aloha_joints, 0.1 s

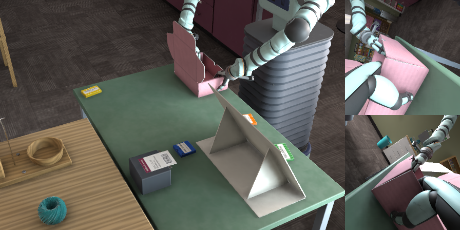R joints 48 52 -68 91 123 -36 -71, 458 -106 828, 23 26 -94, -4 97 25, 24, tips 13 24 103, 18 60 105, 3 60 105. L joints 80 52 -115 96 44 6 1, 461 114 820, 35 -12 -93, 4 99 -11, 4, tips 14 -30 104, 18 -46 105, 3 -47 105. Torso joints 290. Base. Camera 1421 1504 1901, -37 -71 -59, -88 47 0
[1.397, 0.903, -2.011, 1.684, 0.775, 0.106, 0.021, 0.04, 0.014, -0.030, 0.104, 0.018, -0.046, 0.105, 0.003, -0.047, 0.105, 0.841, 0.904, -1.185, 1.589, 2.146, -0.620, -1.242, 0.29, 0.013, 0.024, 0.103, 0.018, 0.060, 0.105, 0.003, 0.060, 0.105, 0.290, 0.000, 0.000, 0.000]

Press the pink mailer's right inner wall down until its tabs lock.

[1.380, 0.897, -2.007, 1.668, 0.765, 0.120, 0.010, 0.00, 0.016, -0.055, 0.092, 0.016, -0.031, 0.097, 0.004, -0.040, 0.102, 0.990, 0.905, -1.362, 1.615, 1.989, -0.542, -1.011, 0.33, 0.013, 0.023, 0.103, 0.018, 0.063, 0.105, 0.003, 0.063, 0.105, 0.290, 0.000, 0.000, 0.000]
